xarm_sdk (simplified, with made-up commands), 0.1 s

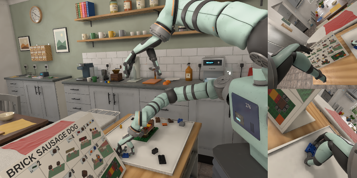R 586 -137 857, -8 16 -98, 99 -6 -9, 16, tips 14 19 90, 14 59 91, 5 37 56. L 485 108 1300, 0 0 -100, -100 0 0, 81, tips 13 10 103, 18 -89 104, 3 -90 105. Base. Camera 494 699 1385, 4 -97 -22, -100 -3 -6
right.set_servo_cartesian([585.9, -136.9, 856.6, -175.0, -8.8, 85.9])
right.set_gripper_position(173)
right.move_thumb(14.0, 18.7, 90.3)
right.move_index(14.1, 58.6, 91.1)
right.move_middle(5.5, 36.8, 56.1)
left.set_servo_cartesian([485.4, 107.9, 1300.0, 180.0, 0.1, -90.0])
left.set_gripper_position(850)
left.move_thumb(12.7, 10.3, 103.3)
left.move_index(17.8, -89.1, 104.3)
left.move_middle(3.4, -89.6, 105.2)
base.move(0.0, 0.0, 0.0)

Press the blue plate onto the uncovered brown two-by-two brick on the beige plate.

right.set_servo_cartesian([585.9, -137.1, 858.9, -174.9, -8.8, 85.9])
right.set_gripper_position(19)
right.move_thumb(13.8, 20.8, 89.3)
right.move_index(14.2, 54.2, 89.9)
right.move_middle(5.5, 36.8, 55.1)
left.set_servo_cartesian([485.8, 107.8, 1299.9, 179.9, 0.1, -90.0])
base.move(0.1, 0.0, 0.0)
